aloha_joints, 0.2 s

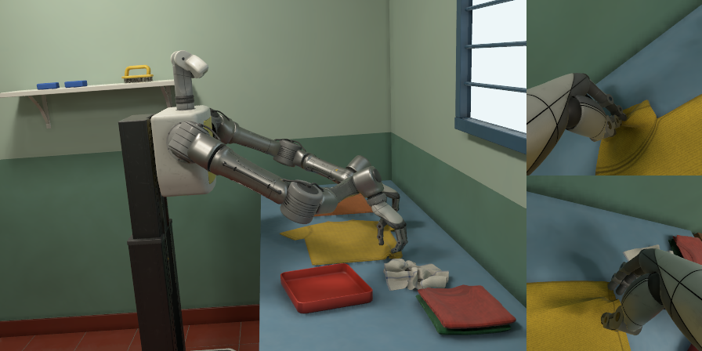R joints 55 31 -63 85 38 -92 102, 715 -151 843, -14 13 -98, 72 -66 -19, 39, tips 14 23 134, 25 78 136, 6 79 135, -11 80 132. L joints 57 33 -67 77 33 -60 65, 787 137 844, 0 0 -100, -100 1 0, 0, tips 20 -57 130, 29 -61 137, 5 -45 129, -11 -52 132. Torso joints 753. Base. Camera 313 -1794 1482, 0 98 -22, 100 -1 -7
[0.991, 0.577, -1.176, 1.349, 0.567, -1.045, 1.135, 0.00, 0.020, -0.057, 0.130, 0.029, -0.061, 0.137, 0.005, -0.045, 0.129, -0.011, -0.052, 0.132, 0.965, 0.543, -1.105, 1.476, 0.656, -1.601, 1.786, 0.38, 0.014, 0.023, 0.134, 0.025, 0.078, 0.136, 0.006, 0.079, 0.135, -0.011, 0.080, 0.132, 0.753, 0.000, 0.000, 0.000]

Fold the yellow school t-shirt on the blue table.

[0.992, 0.577, -1.176, 1.349, 0.567, -1.046, 1.135, 0.00, 0.023, -0.086, 0.110, 0.019, -0.030, 0.122, 0.005, -0.045, 0.129, -0.011, -0.052, 0.132, 0.961, 0.526, -1.094, 1.450, 0.661, -1.616, 1.819, 0.38, 0.014, 0.023, 0.134, 0.025, 0.079, 0.136, 0.006, 0.079, 0.135, -0.011, 0.080, 0.132, 0.753, 0.000, 0.000, 0.000]
